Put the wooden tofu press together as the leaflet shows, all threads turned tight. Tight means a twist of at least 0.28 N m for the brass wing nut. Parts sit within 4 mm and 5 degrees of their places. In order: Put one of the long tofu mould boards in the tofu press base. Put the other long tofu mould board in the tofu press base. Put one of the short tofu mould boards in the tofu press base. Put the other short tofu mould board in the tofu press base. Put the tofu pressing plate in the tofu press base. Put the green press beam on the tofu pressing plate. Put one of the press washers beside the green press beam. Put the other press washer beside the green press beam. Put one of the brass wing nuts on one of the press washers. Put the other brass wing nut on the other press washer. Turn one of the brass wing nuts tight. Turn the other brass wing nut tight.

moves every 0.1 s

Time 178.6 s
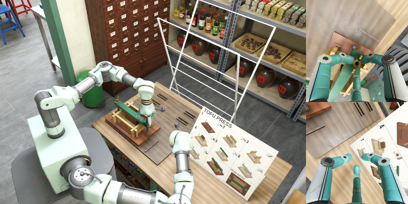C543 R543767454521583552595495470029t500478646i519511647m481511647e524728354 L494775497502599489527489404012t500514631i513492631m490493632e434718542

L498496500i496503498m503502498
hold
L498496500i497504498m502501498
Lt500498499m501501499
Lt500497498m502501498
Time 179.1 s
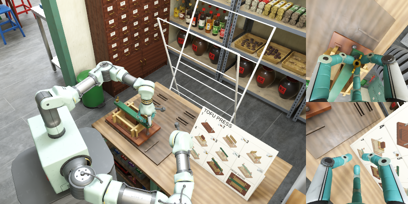C543 R543767454521583552595495470029t500478646i519511647m481511647e524728354 L494774497501599489527489404012t500514632i513492631m490493633e434717542

Lm502502498
Li498503499m501501499
Li497503498
Lm502502498
Lt500498499i497503498m501501499
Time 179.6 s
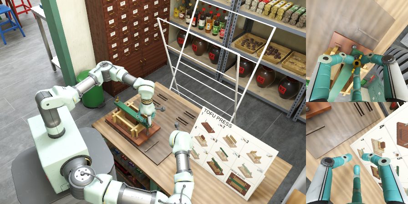C543 R543767454521583552595495470029t500478646i519511647m481511647e524728354 L494774497501599489527489404012t500514632i513492632m490493633e434717542

Li498502499
Lt500499500i499501500m500500499
Lt500501500i501500500m499500500
Lt500500499i500500499
L497499500t500500499i500500499
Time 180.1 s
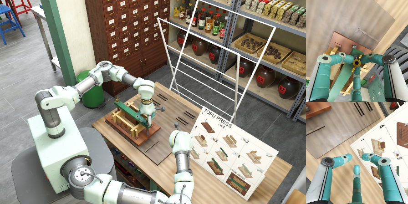C543 R543767454521583552595495470029t500478646i519511647m481511647e524728354 L494774497502599489527489404014t500515632i514491632m489493633e434717542

Lm501500500
L497499500t500499500i499501500
L497499500
Li498501500
L497499500
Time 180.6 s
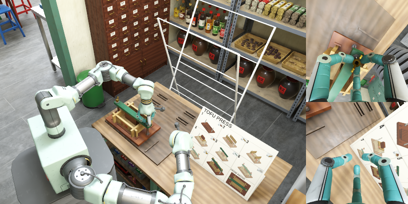C543 R543767454521583552595495470029t500478646i519511647m481511647e524728354 L494774497502599489527489404014t500515632i515492632m489493633e434717542

hold
L497499500t500498499i497501499
hold
hold
Li497501498
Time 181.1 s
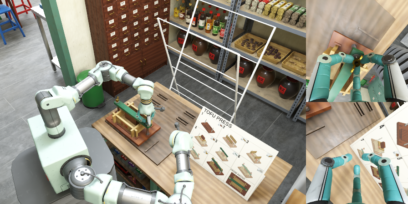C543 R543767454521583552595495470029t500478646i519511647m481511647e524728354 L494774497502599489527489404014t500515632i515492633m489493633e434717543

Lm501501499
Li496501498
L497498501
hold
L496498501i496502498
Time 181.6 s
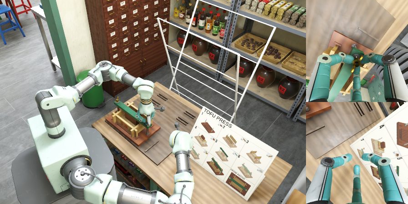C543 R543767454521583552595495470029t500478646i519511647m481511647e524728354 L494774497502599489527489404013t500515632i514491632m489493633e433717543

hold
hold
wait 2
Lm500501499
hold
Li496502497
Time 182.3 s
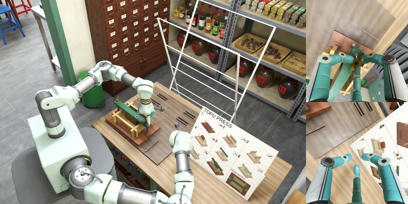C543 R543767454521583552595495470029t500478646i519511647m481511647e524728354 L493774498501599489527489404013t500515632i514491632m490494632e433717543

Lt500498498
hold
hold
Lt500501499i499501498m497498500
Lt500502499i500500498m496498500
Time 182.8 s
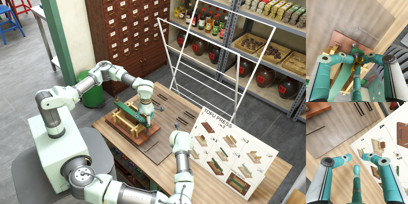C543 R543767454521583552595495470029t500478646i519511647m481511647e524728354 L493774498501599489527489404014t500516632i514492632m489494632e433717543

Lt500502499
Li500500498m499499500
L499499500t500501500i500500499m500499501
L500500499i501500500
L501501499t500500501
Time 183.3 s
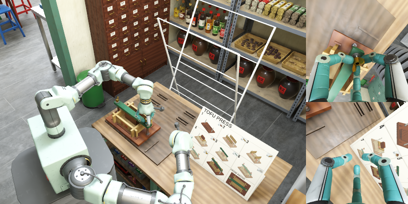C543 R543767454521583552595495470029t500478646i519511647m481511647e524728354 L493774498502599489527489404019t500518631i515491630m486491633e433717543

L501502499i501499502
L501502499i501499502
hold
L500500500i500501501m498499500
hold
L499499500
hold
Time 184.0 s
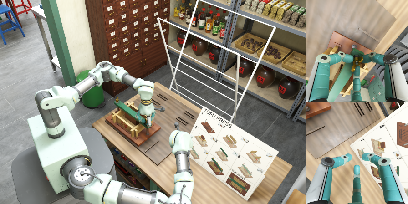C543 R543767454521583552595495470029t500478646i519511647m481511647e524728354 L494775497502599489527489404021t500518633i516491632m484490633e434718542

Lt500500501
hold
hold
Lt500504500i503498500m497499500
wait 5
L499496500
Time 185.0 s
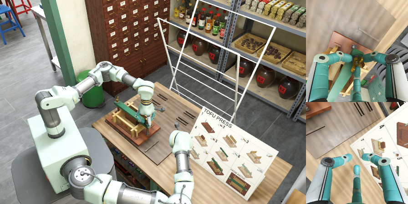C543 R543767454521583552595495470029t500478646i519511647m481511647e524728354 L494775497502599489527489404027t500522633i519489633m482489633e434718542

L499483500500496500500
L498470501500489501500
L494464505501472503500
L489467509501456505500
L485474514501444506500e488496508
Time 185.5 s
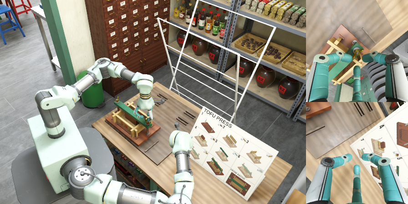C543 R543767454521583552595495470029t500478646i519511647m481511647e524728354 L492764499501600490558491419027t500522633i519489633m481489633e433712543

L482480518501439506500
L479486521501437506500
L478490523501437506500
L476493523501437505500
R496496502499499500500 L476495524501436505500
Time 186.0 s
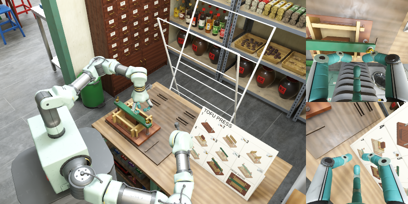C543 R543767454521583552595495470029t500478646i519511647m481511647e524728354 L484759508501600493600498495027t500522633i519489633m481489633e425713548

R488486510497497500500 L475497525501436505500
R478475522493493499500 L474498526501436504500e476514513
R464466536487488498500 L473500527501437504500
R453464548482483497500 L472502528501436504500
R444469556477479497500 L472503529501436504500
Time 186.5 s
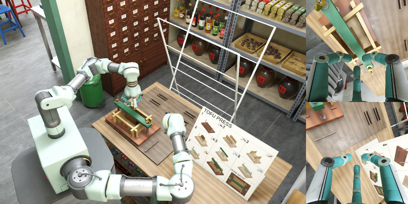C543 R531756466516589542598489486029t500478646i519511647m481511647e527718368 L473759519501600495565503576027t500522633i519489633m481489633e414718553

R441477559475476498500 L472504529501436503500
R439488560475473500500 L471505529502437503500
R440499560476473502500 L471506529502437503500
R441511559478473503500 L470507529502437502500
R444520555480476504500e457498595 L470508529502436502500
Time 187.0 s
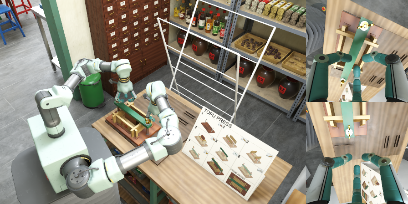C543 R506755490505599512596492527029t500478646i519511647m481511647e518701410 L461762532501600498479502598027t500522633i519489633m481489633e400724558

R453525546485480504500 L470509530502437501500e465510506
R464525534490486503500 L471509529501440501500e465505505
R479517518495492502500 L475509525501449501500e468502504
L479507519501460501500e476505502
L487504510501476501500e486505501
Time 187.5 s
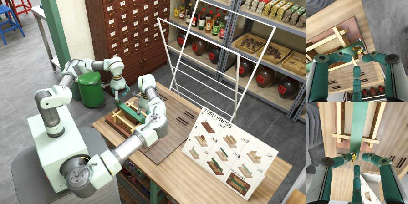C543 R494763501500600500591500543029t500478646i519511647m481511647e506704431 L451766542500600499420500560027t500522633i519489633m481489633e386727560

L494501504501488500500
hold
R500499499
hold
hold
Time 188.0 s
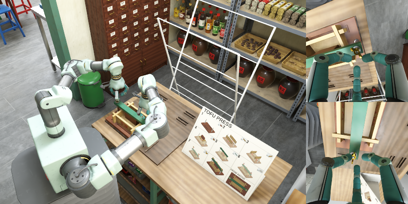C543 R494763501500600500590500543029t500478646i519511647m481511647e506704431 L449767544500600500414500551027t500522633i519489633m481489633e384727560

hold
hold
R501499496 L501498497
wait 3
R499499498
hold
hold
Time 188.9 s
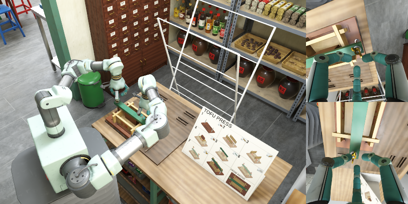C543 R495763501500600500591500542029t500478646i519511647m481511647e506704431 L450767544500600500414500551027t500522633i519489633m481489633e384727560

R499501498 L499500499500499500500
R499504498 L498503499500498500500
R499513498 L498512499
R499520498500504500500 L499520498500503500500
R501519497500523500500 L500518496500524500500
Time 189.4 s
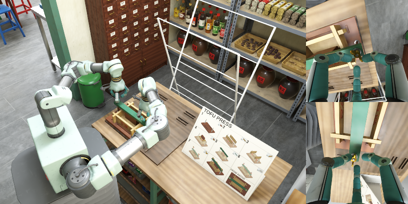C543 R495768501500600500591500540029t500478646i519511647m481511647e507706431 L449771544500600500414500552027t500522633i519489633m481489633e384729560

R504511497500545500500 L501511494500547500500
R505503496500562500500 L501503493500565500500
R505500494500570500500e503514499 L500499492500572500500
R504499493500572500500t500501500e504515497 L498499492500574500500
R503499493500572500500e504516497 L497499492500575500500
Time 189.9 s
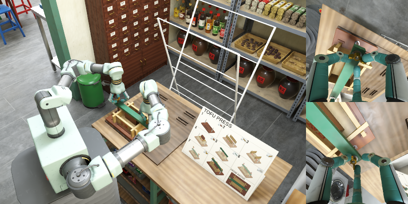C543 R496770499500600500589500455029t500477647i519511647m481512647e509712430 L449773541500600500489500599028t500522633i518489632m481489633e383727560

R502499493500572500500e504516496 L495499493500575500500
R501499492500572500500t500502500 L494499494500575500500
R499499492500573499500 L493499495500575500500i501500501
R498499492500573499500 L493499496500575500500
R497499493500573500500m499499500 L493498498500576500500i502501501
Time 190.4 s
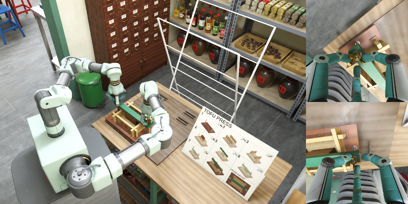C543 R497770497500600500507500400029t500478647i519511647m481512647e510717428 L447773540500600500582500557028t500523633i519488633m481489633e381721560

R496500493500572500500t500502499m499498500e500519501 L493499500500576500500i502501500
R495499494500572500500e499521501 L493499501500575500500
R494500495500572500500 L494499502500575500500t500499500
R493499497500573500500e497513504 L495498504500575500500
R493499498500573500500e497505505 L496498505500575500500
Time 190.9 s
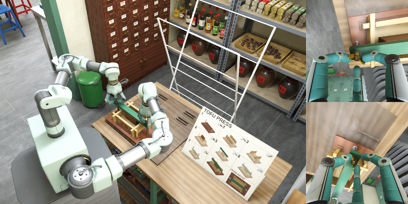C543 R495770495500600500417500444028t500478646i519511647m481511647e511725428 L445773541500600500589500454028t500522633i519488633m481489633e378718560

R493499500500573500500e497499505 L498498505500575500500
R493499501500572500500e497499504 L499499505500575500500t500499499
R494499502500572500500e496499506 L501499505500576500500i501502500
R495499503500572500500e496500505 L502499505500576500500
R496499504500573500500e495499507 L503498505500576500500
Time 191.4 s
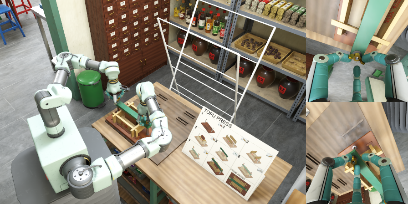C543 R492770496500600500409500542028t500478646i519511647m481511647e510725429 L445774544500600500502500400028t500522632i519489633m481489633e376714560

R497499504500573500500t500501500e495499507 L504498504500571500500
R498499505500573500500t500501500e495500506 L503498502500551500500
R500499505500569500500t500501500 L502499500500528500500
R500499503500549500500t500500499
R500499501500527500500t500499500m498498500 L500498498
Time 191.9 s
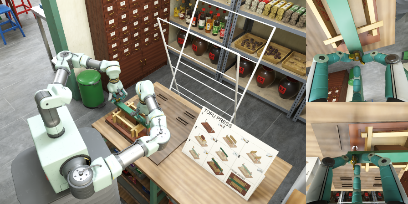C543 R492770499500600500478500598029t500478646i519511647m481511647e508725431 L446774545500600500448500415028t500522632i519489633m481489633e377712559

R500499499
Rt500501500 Lt500500501
hold
hold
R499494495500477500500 L498494497501477500500
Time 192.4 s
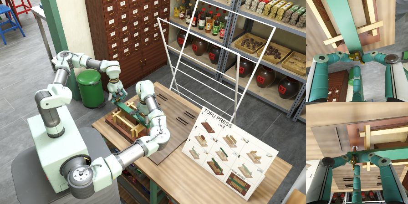C543 R492770499500600500482500598029t500478647i519511647m481511646e508725432 L446774545500600500449500414028t500522633i519489633m481489633e377712559

R499489493500453500500t500498500i502501500m495500500 L496489495501453500500t500503499i503499500m497498499
R500483492500434500500t500497500 L495483494500434500500
R500481492501428500500m497502500 L496481493500428500500i502498500
R501485494500427500500i501501500m500502500 L498486494500427500500t500501500
R502491496500427500500t500503500i498499500m504500500e501481496 L500492495500427500500t500499500i499499500
